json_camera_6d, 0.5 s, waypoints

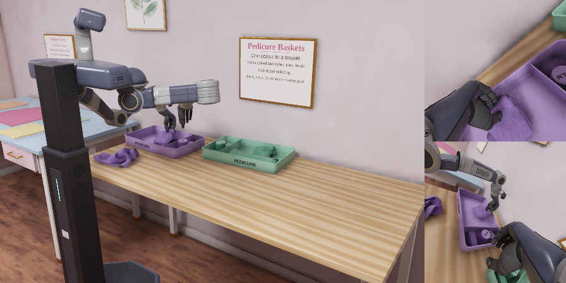R -150 -91 1942, -1 88 48, -17 -47 86, 28, tips 15 25 125, 21 68 125, 4 69 125, -13 69 121, -28 71 109. L -259 -67 2314, -8 98 17, -65 8 -75, 13, tips 15 -36 124, 21 -65 125, 4 -62 125, -12 -60 122, -28 -62 109. Base. Camera 751, -2 -95 -32
{"right": {"position": [-0.150, -0.091, 1.942], "rotation": [-0.985, 0.077, -0.157, -0.175, -0.472, 0.864], "gripper": 0.028, "thumb": [0.015, 0.025, 0.125], "index": [0.021, 0.068, 0.125], "middle": [0.004, 0.069, 0.125], "ring": [-0.013, 0.069, 0.121], "little": [-0.028, 0.071, 0.109]}, "left": {"position": [-0.259, -0.067, 2.314], "rotation": [0.753, 0.167, -0.637, -0.654, 0.078, -0.753], "gripper": 0.013, "thumb": [0.015, -0.036, 0.124], "index": [0.021, -0.065, 0.125], "middle": [0.004, -0.062, 0.125], "ring": [-0.012, -0.060, 0.122], "little": [-0.028, -0.062, 0.109]}, "base": [0.000, 0.000, 0.000]}

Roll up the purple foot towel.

{"right": {"position": [-0.150, -0.091, 1.942], "rotation": [-0.985, 0.078, -0.157, -0.175, -0.471, 0.865], "gripper": 0.029, "thumb": [0.015, 0.025, 0.125], "index": [0.021, 0.068, 0.125], "middle": [0.004, 0.069, 0.125], "ring": [-0.013, 0.069, 0.121], "little": [-0.028, 0.071, 0.109]}, "left": {"position": [-0.266, -0.095, 2.295], "rotation": [0.750, 0.164, -0.641, -0.661, 0.198, -0.723], "gripper": 0.022, "thumb": [0.015, -0.028, 0.124], "index": [0.021, -0.066, 0.125], "middle": [0.004, -0.065, 0.125], "ring": [-0.012, -0.066, 0.122], "little": [-0.028, -0.068, 0.109]}, "base": [0.000, 0.000, 0.000]}
